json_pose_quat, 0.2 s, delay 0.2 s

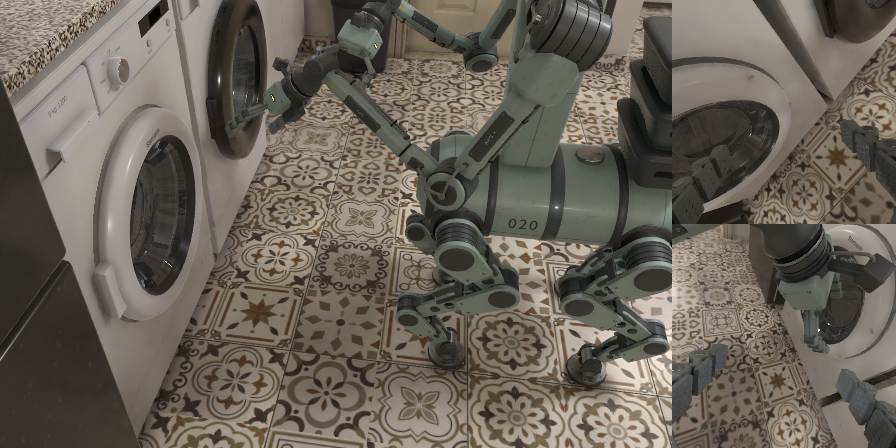R 500 -52 621, 42 67 -61, 88 -47 8, 116. L 661 37 555, 68 -11 -73, -52 -77 -36, 116. Camera 288 1179 1279, 12 -76 -64, -99 -16 0
{"right": {"position": [0.500, -0.052, 0.621], "rotation": [0.193, -0.761, -0.478, -0.395], "gripper": 0.116}, "left": {"position": [0.661, 0.037, 0.555], "rotation": [0.071, -0.869, 0.328, -0.363], "gripper": 0.116}}

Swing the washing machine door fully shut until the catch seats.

{"done": true}
